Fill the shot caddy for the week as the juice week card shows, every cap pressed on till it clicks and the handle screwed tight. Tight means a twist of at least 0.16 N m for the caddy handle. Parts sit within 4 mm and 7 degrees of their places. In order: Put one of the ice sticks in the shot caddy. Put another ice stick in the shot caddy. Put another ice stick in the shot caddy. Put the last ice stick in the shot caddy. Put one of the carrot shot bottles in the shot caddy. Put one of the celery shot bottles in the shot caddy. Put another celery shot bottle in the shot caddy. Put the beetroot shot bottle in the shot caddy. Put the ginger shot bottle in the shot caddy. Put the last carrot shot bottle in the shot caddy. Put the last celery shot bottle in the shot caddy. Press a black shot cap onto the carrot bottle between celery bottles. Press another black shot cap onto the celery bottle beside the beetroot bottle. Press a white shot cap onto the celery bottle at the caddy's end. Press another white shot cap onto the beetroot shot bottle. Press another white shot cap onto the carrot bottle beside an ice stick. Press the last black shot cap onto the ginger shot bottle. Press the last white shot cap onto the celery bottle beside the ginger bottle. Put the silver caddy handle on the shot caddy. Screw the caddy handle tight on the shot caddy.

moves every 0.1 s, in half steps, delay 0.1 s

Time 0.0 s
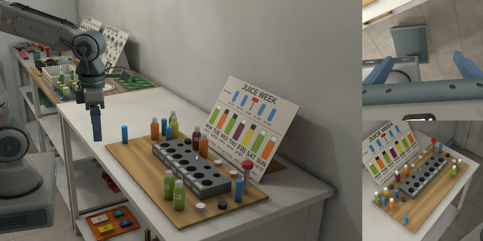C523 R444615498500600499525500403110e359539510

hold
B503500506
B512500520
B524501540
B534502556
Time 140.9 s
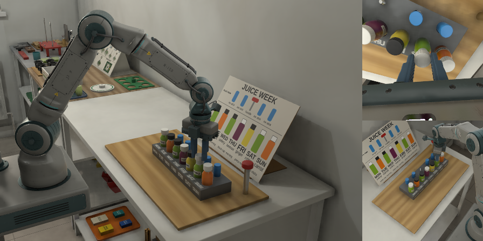C523 R517660541500600500582500443028e442553535

R500514500
R500514500
hold
hold
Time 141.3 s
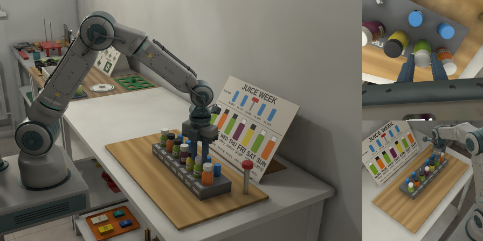C523 R517662541500600500582500443028e443553535

R500510500
R500516500
R500520500
R500524500
hold
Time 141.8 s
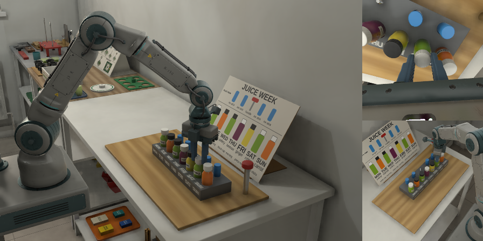C523 R517662541500600501582500443028e444553535

R500520500
R500512500
R500504500
R500502500
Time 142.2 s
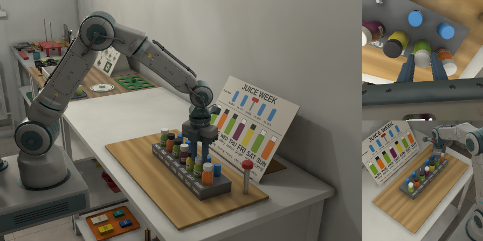C523 R517662541500600501582500443028e443553535

hold
hold
R500502500500500500516
hold
hold
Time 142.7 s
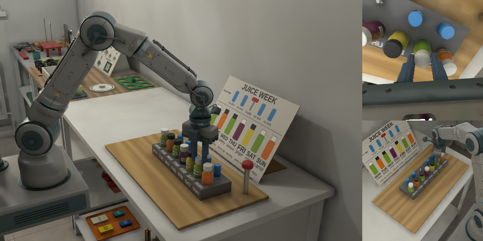C523 R517662541500600501582500443030e443553535

hold
R502488499
R508466499
R527450493502506499500
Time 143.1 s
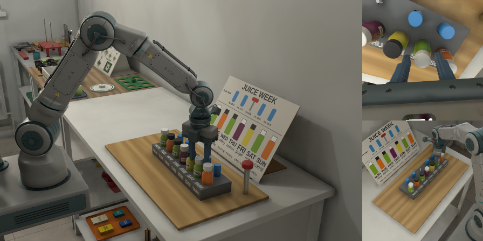C523 R517662541500600501582500443044e443553535

R556446483502514499500
R577454476500522500500
R581466476500530500500
R578476479500536500500
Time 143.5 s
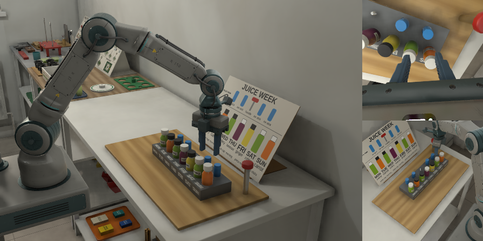C523 R529650537500600501575501434044e449557534

R577482478500538500500
R582490478500534500500
R587498475500530500500
R576510478499522498500
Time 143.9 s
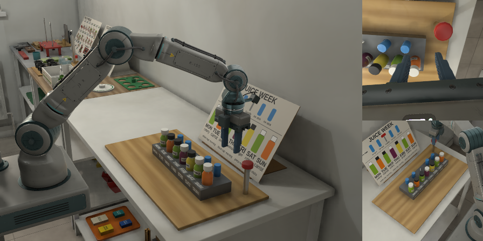C523 R545647533500600501556501417044e461569533

R550522485
R521522493
R507512497
R502504499500500500500
